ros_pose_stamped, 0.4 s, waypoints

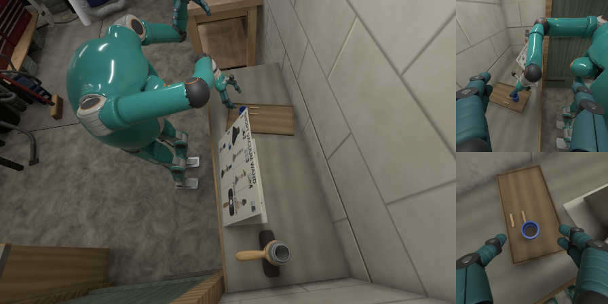R 485 45 903, 55 -20 -81, -35 -94 0, 85, tips 0 -51 145, 12 51 147, -12 50 147. L 319 247 1196, 23 -92 -32, -97 -21 -11, 126, tips 0 75 145, 12 -74 147, -12 -74 147. Base. Camera 503 -644 1697, -7 44 -89, 100 -1 -8
right_pose: {position: {x: 0.4846, y: 0.0450, z: 0.9033}, orientation: {x: 0.937, y: -0.167, z: 0.302, w: 0.055}}
right_gripper: {position: 0.0846}
right_thumb: {thumb_x: 0.0000, thumb_y: -0.0511, thumb_z: 0.1455}
right_index: {index_x: 0.0115, index_y: 0.0508, index_z: 0.1468}
right_middle: {middle_x: -0.0115, middle_y: 0.0503, middle_z: 0.1467}
left_pose: {position: {x: 0.3187, y: 0.2474, z: 1.1957}, orientation: {x: 0.612, y: -0.536, z: 0.479, w: 0.330}}
left_gripper: {position: 0.1261}
left_thumb: {thumb_x: 0.0000, thumb_y: 0.0751, thumb_z: 0.1454}
left_index: {index_x: 0.0115, index_y: -0.0741, index_z: 0.1465}
left_middle: {middle_x: -0.0115, middle_y: -0.0741, middle_z: 0.1465}
base: {forward: 0.0000, left: 0.0000, turn_left: 0.000}

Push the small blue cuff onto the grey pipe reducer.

right_pose: {position: {x: 0.4926, y: 0.0527, z: 0.8628}, orientation: {x: 0.937, y: -0.165, z: 0.304, w: 0.050}}
right_gripper: {position: 0.0850}
right_thumb: {thumb_x: 0.0000, thumb_y: -0.0513, thumb_z: 0.1455}
right_index: {index_x: 0.0115, index_y: 0.0512, index_z: 0.1462}
right_middle: {middle_x: -0.0115, middle_y: 0.0509, middle_z: 0.1467}
left_pose: {position: {x: 0.3187, y: 0.2473, z: 1.1957}, orientation: {x: 0.612, y: -0.536, z: 0.479, w: 0.330}}
base: {forward: 0.0000, left: 0.0002, turn_left: 0.000}
